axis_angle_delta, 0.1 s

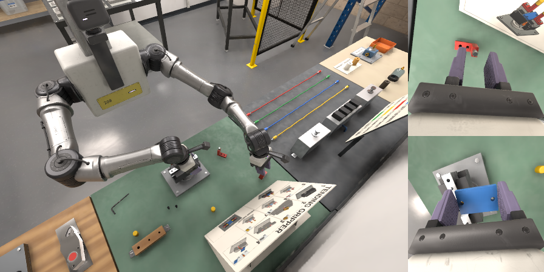R 563 92 156, 7 40 -91, 99 -16 1, 63. L 739 348 88, 40 8 -91, 20 -98 0, 32. Base. Camera 893 -89 868, -47 34 -81, 59 81 0

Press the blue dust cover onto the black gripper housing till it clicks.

right position: -4.0 -1.3 -1.3; rotation: 0.01 0.06 1.00 7.3; gripper: 5.3
left position: 0.0 0.0 0.0
base: 0.0 0.0 0.0
